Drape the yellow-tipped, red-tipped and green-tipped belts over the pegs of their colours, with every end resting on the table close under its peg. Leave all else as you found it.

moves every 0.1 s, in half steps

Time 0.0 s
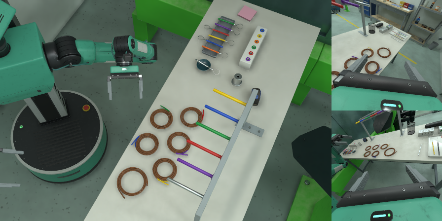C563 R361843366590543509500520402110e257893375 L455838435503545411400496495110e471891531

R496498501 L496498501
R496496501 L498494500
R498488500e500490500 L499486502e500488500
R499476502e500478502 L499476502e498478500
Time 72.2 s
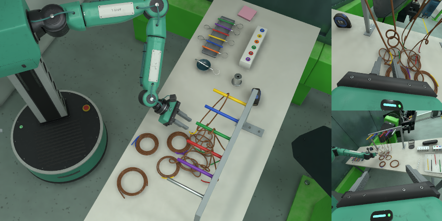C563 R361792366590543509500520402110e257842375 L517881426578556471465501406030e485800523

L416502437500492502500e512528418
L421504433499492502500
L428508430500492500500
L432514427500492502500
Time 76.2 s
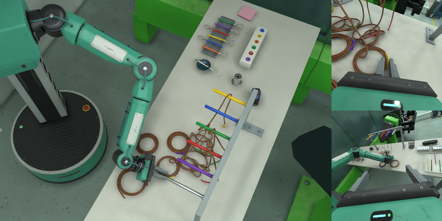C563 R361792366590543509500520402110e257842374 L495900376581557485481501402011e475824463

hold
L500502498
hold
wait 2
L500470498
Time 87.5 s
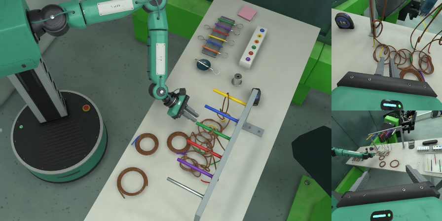C563 R361792366590543509500520402110e257842375 L527884436575557466459500409015e483797529

L467476492
hold
hold
hold
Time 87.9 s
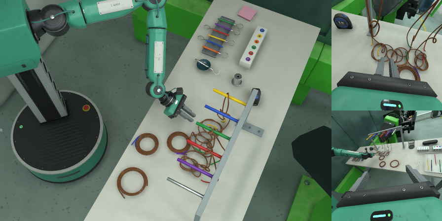C563 R361792366590543509500520402110e257842375 L525882435574558465458500409015e483796531

L476498463500508500500
L455498421500518500500
L445498398500522498500
L447500398500522498500e514526434
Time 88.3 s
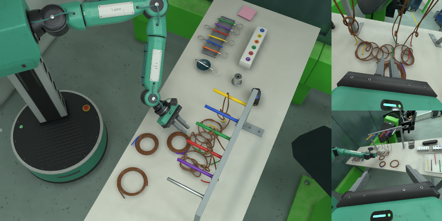C563 R361792366590543509500520402110e257842375 L516883419569557456447500415015e485800523

L453506407500518500500e511524431
L461512413500514500500e508526428
L468526422e506528418
L477530427e502530419
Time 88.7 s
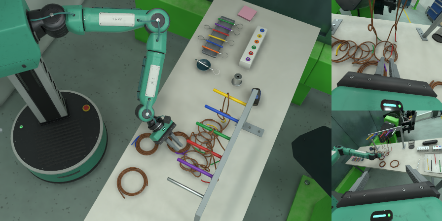C563 R361792366590543509500520402110e257842374 L509887400566557451440501420015e487805508

L487520456
L493508487
L497496503
hold
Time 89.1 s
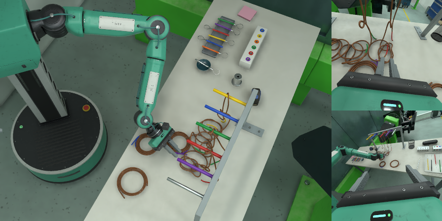C563 R361792366590543509500520402110e257842374 L508889397566557451440501420015e487808502

hold
hold
L517506487500504500500
L537514476498508499500
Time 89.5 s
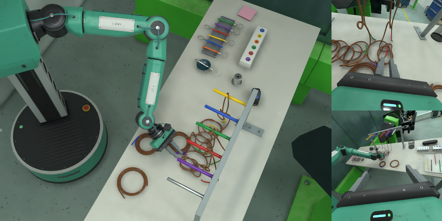C563 R361792366590543509500520402110e257842374 L511890395565557450438500421015e487808501

L545516474498510499500
L537516476498508499500
L525516483500506498500
L514520490
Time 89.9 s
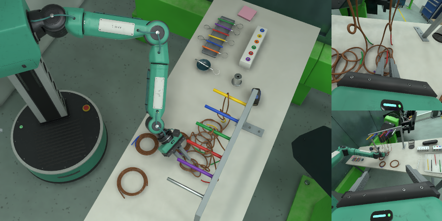C563 R361792366590543509500520402110e257842374 L518895390562556446434500425015e486810497

L507522496
L503520497
L500510500
hold
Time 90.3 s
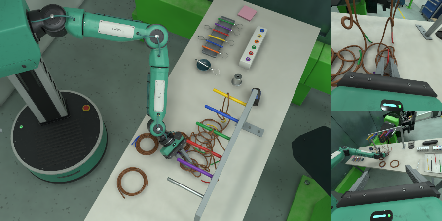C563 R361792366590543509500520402110e257842374 L519899389562556446434500425015e486813495

hold
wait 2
L498496500500500500485
hold
hold
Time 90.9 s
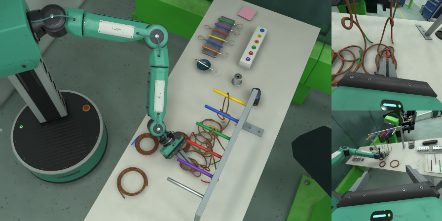C563 R361792366590543509500520402110e257842374 L519899389562556446434500425005e486813495

hold
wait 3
L497478495
L495462487
L491468473503498505500
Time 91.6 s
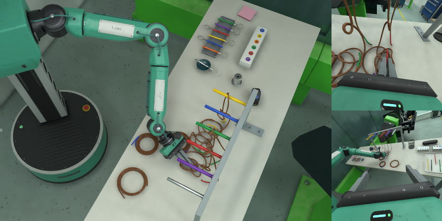C563 R361792366590543509500520402110e257842374 L519895388562556446434500425005e486811495

L490486461506496509500
L489500455509494512500
L489508457511494512500
L490514469
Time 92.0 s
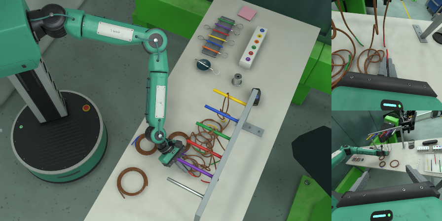C563 R361792366590543509500520402110e257842374 L517895379559564452437500422005e485811486

L494520483503500503500
L495524495
L496522499
L498514500
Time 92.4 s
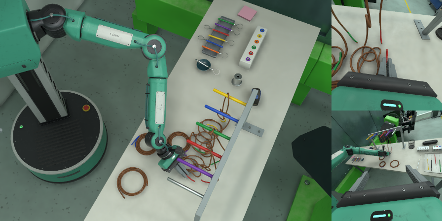C563 R361792366590543509500520402110e257842374 L516900376558566453437500422005e484814482

L498502500
hold
hold
L498498500500500500511
hold
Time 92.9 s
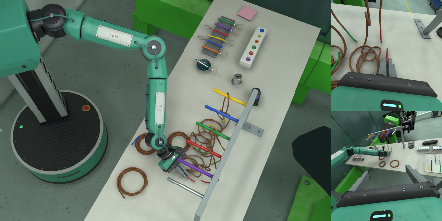C563 R361792366590543509500520402110e257842374 L516901376558566453437500422005e484814482

hold
hold
L497494503e500492492
L490474509e504484507
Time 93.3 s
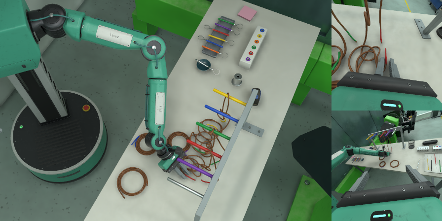C563 R361792366590543509500520402110e257842374 L516901376558566453437500422016e484814481

L481450515e508478523
L472438526498498499500e510474531
L461438535497498497500e509474537
L453438543497496495500e508480547
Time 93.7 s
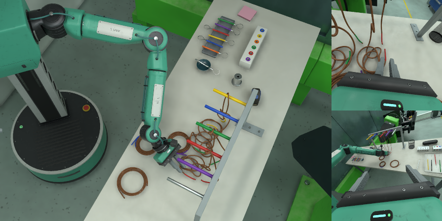C563 R361792366590543509500520402110e257842374 L511890381559565453438500422016e486808489

L447436551496494493500e506486546
L442438556496494493500e506480546
L442436554494494493500e504484547
L444436554494494493500e501488543
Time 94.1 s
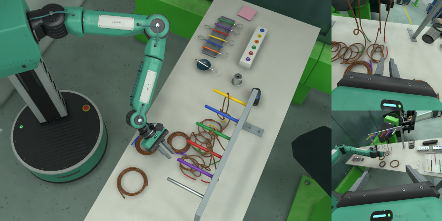C563 R361792366590543509500520402110e257842374 L499876392564560453441500420016e487804500

L447442551497494495500e501486535
L465462532499498496500
L486486512
hold
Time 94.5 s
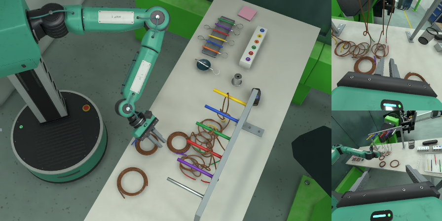C563 R361792366590543509500520402110e257842375 L492868399567558453442500418016e487802506

hold
hold
hold
L495486536500502498540
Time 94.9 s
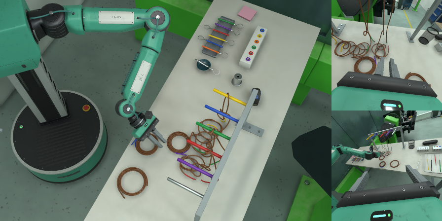C563 R361792366590543509500520402110e257842375 L492868399567558453442500418016e487802506

L496476571500504498540
L494470590500504500540
L496470590500504500540
L495470586500504500540
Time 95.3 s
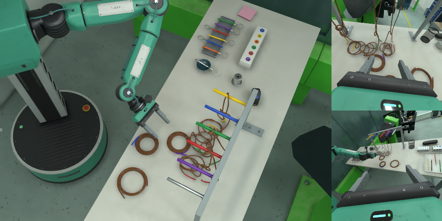C563 R361792366590543509500520402110e257842375 L492864414566558452440501420071e485797525

L495472584500504500528
L495472584500506500500
L496474580e460476595
L497482552500502498500
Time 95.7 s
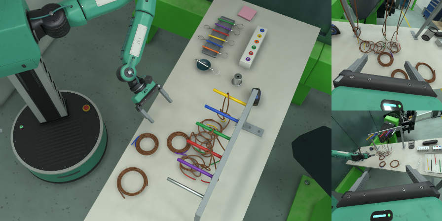C563 R361792366590543509500520402110e257842375 L491858434564558449437500422110e477791546

hold
hold
hold
L498498500500500500500
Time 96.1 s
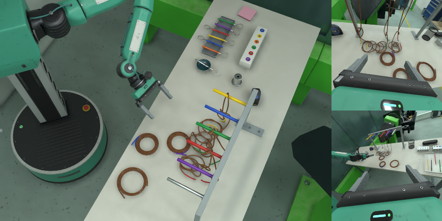C563 R361792366590543509500521402110e257842375 L491857435564557449437501422110e475791548

L497496503
hold
hold
hold
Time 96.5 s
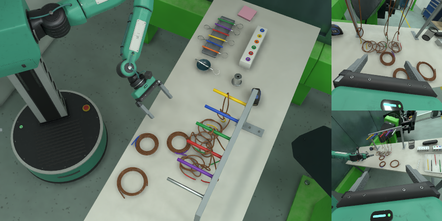C563 R361792366590543509500520402110e257842374 L491857436564557449437500422110e475791549

hold
hold
hold
hold
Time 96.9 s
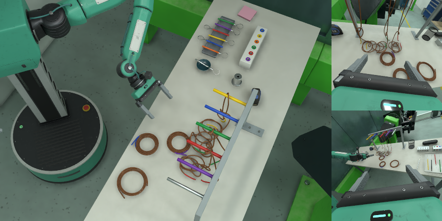C563 R361792366590543509500520402110e257842374 L491857436564557449437500422110e475791549

hold
hold
hold
hold
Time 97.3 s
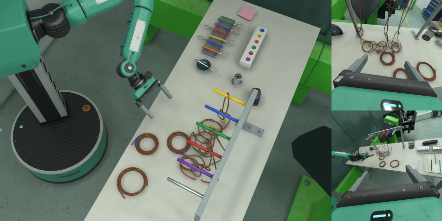C563 R361792366590543509500520402110e257842374 L491857436564557449437500422110e475791549

done
